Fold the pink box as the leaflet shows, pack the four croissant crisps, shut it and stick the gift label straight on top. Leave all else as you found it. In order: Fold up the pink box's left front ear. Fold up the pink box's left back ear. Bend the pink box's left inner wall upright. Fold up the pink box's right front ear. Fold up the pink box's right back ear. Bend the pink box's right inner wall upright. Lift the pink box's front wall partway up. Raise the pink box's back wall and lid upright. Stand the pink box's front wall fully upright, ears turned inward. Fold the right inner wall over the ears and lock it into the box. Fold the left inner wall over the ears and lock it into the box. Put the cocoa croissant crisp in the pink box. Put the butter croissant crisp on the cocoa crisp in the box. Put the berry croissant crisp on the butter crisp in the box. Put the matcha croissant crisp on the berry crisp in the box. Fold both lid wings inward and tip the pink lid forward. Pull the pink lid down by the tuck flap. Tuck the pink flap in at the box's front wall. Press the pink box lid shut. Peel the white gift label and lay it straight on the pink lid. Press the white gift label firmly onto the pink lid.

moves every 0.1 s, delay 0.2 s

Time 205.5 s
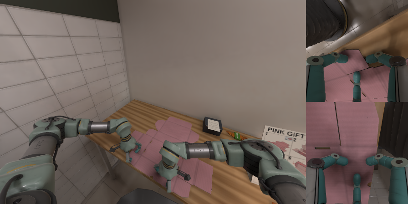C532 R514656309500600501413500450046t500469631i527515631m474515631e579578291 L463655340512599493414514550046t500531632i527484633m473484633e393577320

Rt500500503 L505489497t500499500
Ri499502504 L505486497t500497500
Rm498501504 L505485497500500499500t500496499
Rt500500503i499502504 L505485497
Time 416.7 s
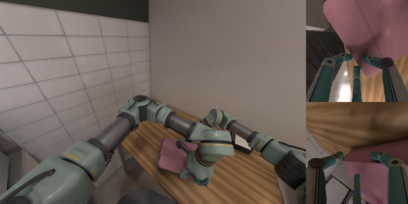C532 R542630353439578513517528406076t500454647i540523647m460523647e600577278 L535621296494599511529491595030t500523647i520489647m480488647e482559332

L497531493522502494500e531496484
L498524496521502494500e535487480
Re497501502 L498519498521502494500t500499500e537485477
Re497502502 L498519499520502494500e536491476
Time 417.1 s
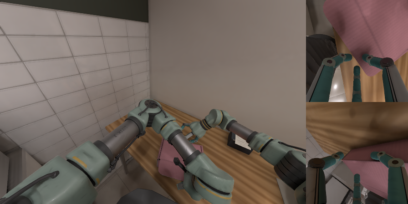C532 R542630353439578512517528406076t500454647i540523647m460523647e599577278 L534632294501594533529468590030t500523647i520489647m480488647e491562328

Re497501502 L499518501517502495500e530498478
L500517504513501496500e522504482
L501516507509501498500e514505488
L502516510505500499500e506504495
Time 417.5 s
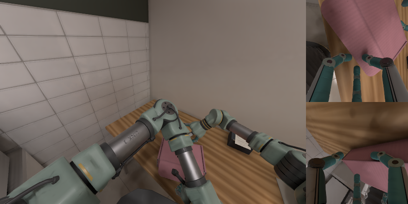C532 R542630353439578513517528406076t500454647i540523647m460523647e599577279 L534639295509582556528444578030t500523647i520489647m480488647e504558320

L503514513e499505500
L503511515e494502505
R498499499 L501508511500500500500e494503505
Lt500501501e494504505
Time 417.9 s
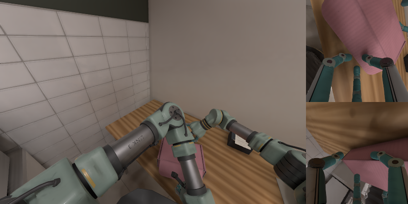C532 R543630353439578513517528406076t500454647i540522647m460523647e599577279 L535643298511578562527438573030t500522646i520489647m480488647e508558316

Ri499502500 L498501499t500502501
L497499495t500503502
L496496491498499501500
L495493490
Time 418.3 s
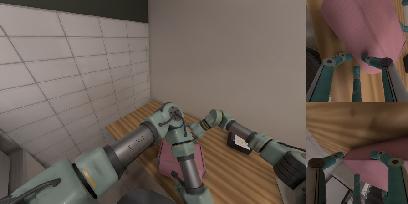C532 R542631353439578513517529406076t500454647i541522647m460523647e599578279 L536645300512577562527437573029t500521646i520489647m480488647e508559316

Ri499502500 L496494492
hold
Ri499502500
Lt500499499
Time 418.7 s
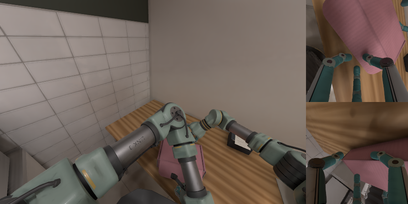C532 R542631353439578512517528406076t500454647i540522647m460523647e599578278 L534643296511578562527438573031t500524648i520489647m480488647e509558315

hold
Ri498503500
L500497501t500499499
R498499500 L501495504500499500500
R497499500499499500500 L502492507500498500500t500498500
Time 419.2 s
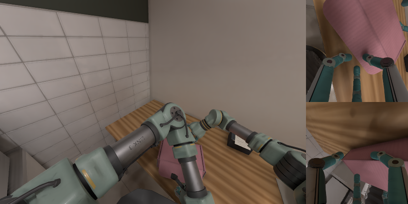C532 R542631353439578512517529406076t500454647i540523647m460523647e599578278 L534643296511578561527438574031t500524647i520489647m480488647e509559315

R497499501 L502492507
R497498501500499500500 L501493505
R498499500500499500500 L500495503
Lt500501500
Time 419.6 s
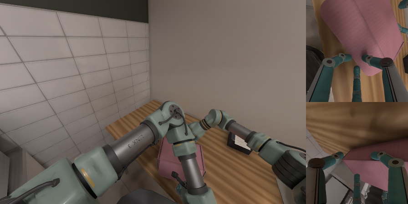C532 R542631353439578511518528406076t500454647i540523647m460523647e598577279 L535642298510578561526439574030t500522646i520487647m480488647e508557316

Li500503499
L499496501i500504499m500502500
L499492501502500499500t500501500
L499486501503500499500i500505499
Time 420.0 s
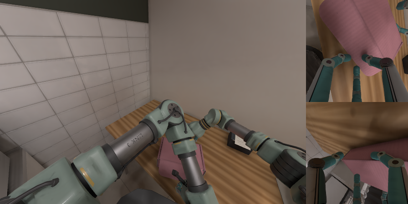C532 R542631354439578511519528406076t500454647i540523647m460523647e597577280 L535641298510579561526439575030t500522646i520486647m480487647e508556316

L499480501504501499500m499502499
L500476501
L500474503
L501473506i500505500
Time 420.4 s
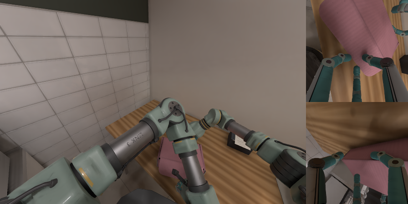C532 R542631354439578511520528406076t500454647i540523647m460523647e597577280 L535637298510577563526437573030t500523646i520487646m480488647e508554315

L501474508502500499500
L502475511503500499500m499501501
L503478514504500499500
Ri497505500 L503485515505500499500
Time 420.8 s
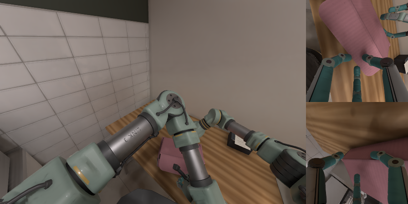C532 R542631354439578511520528406076t500454647i541522647m460523647e597577280 L536630299511576564526436572030t500523646i520488646m480489646e507546316

L503495515
L503503513
Ri496506500 L503507512i500505500m500501500
Ri496507500 L502508512
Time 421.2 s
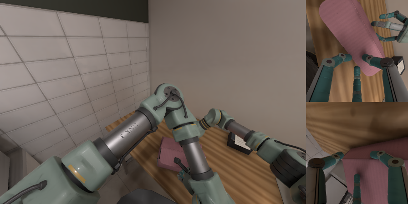C532 R542631354439579511520529406076t500454647i541521647m460523647e597577280 L537624304511573567525433569030t500523646i520488646m480489647e505541316

L502509513
R498499498i495508500 L502508512t500502502i499508498
Ri495508499 L501505508t500504502i499503498
Ri495508499 Lt500506503i499497500m501500500
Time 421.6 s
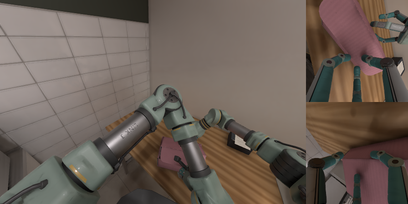C532 R542631354439579511520529406076t500454647i541521647m460523647e597577280 L538626307512573568525432569029t500520645i521489648m479488647e504543318

Ri495508499 Lt500507503
Lt500508504
hold
Lt500509503i501499500
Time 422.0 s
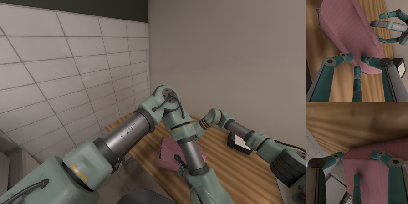C532 R542631354439579511520529406076t500454647i541522646m460523647e597577280 L538627309512573568525432569026t500519645i519490646m480489647e503544318

Ri494507500
hold
Lt500508502
hold
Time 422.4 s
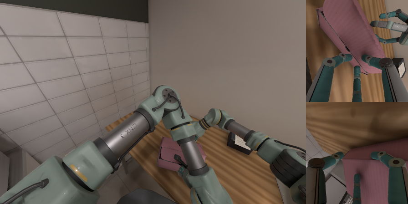C532 R542631354439578511520529406076t500454647i540523646m460523647e597577280 L538628309512573568525432569029t500522646i520489647m480489647e504544318

hold
hold
hold
R498504500 L499502503t500506502
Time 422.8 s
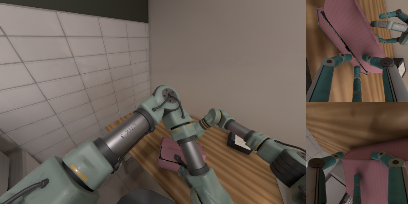C532 R542631354439578511520529406076t500454647i540524646m460523647e597577280 L538628309512573568525432569030t500523647i520489647m480489647e503544318

R498509501 L499505505
R498511501i495505500 L499508504
R497509500 L498510502t500505502
R497508499i499504501 L498512499
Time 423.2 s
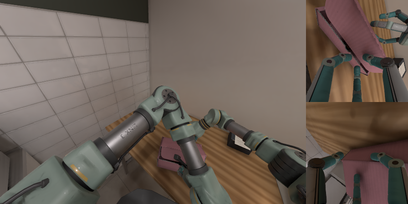C532 R542632355439578511520529406075t500454647i538525646m460523647e596578280 L538628309512573568525432569031t500524647i520489647m480489647e503545319

R497507499m502502500 L497513497t500504502
R498507498i501504501 L497513496499500500500
R498506498i502503500m503503500 L497512496
R498505498 L498508498
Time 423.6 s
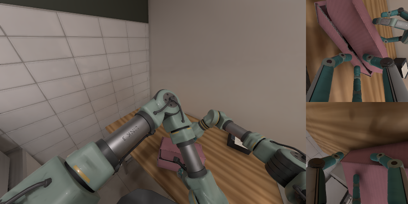C532 R542634355439578511520528406075t500454647i536525647m458522646e595579281 L538633309512573568525432569031t500525647i520489647m480489647e504548319

Ri503503500m504503500 L498504499t500503501
Ri503502500
Ri503502500m505503500 Lt500503500
Ri503502500
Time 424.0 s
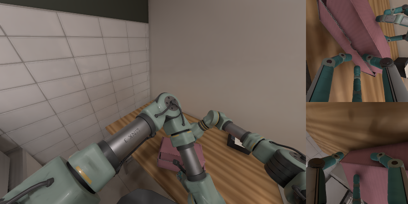C532 R542634355438578511519528406076t500454647i537524647m458522646e595579281 L538635308512573567526432569031t500524647i520489647m480489647e505551318

Rm505503501
Ri502501500 L498498498
Ri502501500m506503501 L497496494
R500495501 L496483490t500503501
R501481504i501500500m506504501 L496463489t500500501
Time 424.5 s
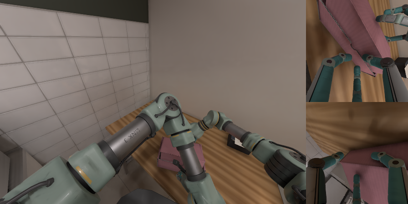C532 R542634355438578510519528406077t500454647i540525647m459522646e595579281 L538635308512573567526432569030t500524646i520489647m480489647e505551318

R501464506 L499451499496500500500t500497500
R500448505i499498500m501500500 L504453516489499500500t500497499
R509452494500503499500t500509500i493495500m505492500 L507461532482498500500
R527470479498507499500t500512500i490494500m509490499 L509467542478498499500
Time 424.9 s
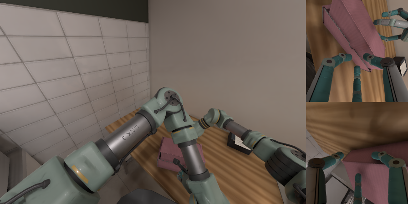C532 R542632356439578510519527406076t500454647i541525647m463526647e595576281 L537629305512573567525433569032t500526648i520489647m480489647e504543317

R544489465496511500500t500513500i490494500m510491500 L510478543480499499500
R555499457495513500500t500513500i489494500m511492500 L510495539484500499500
R557501454495514501500t500506500i489494500m505497500 L508512527490500499500
R558501454494514500500t500506500i494496500m505497500 L503522511
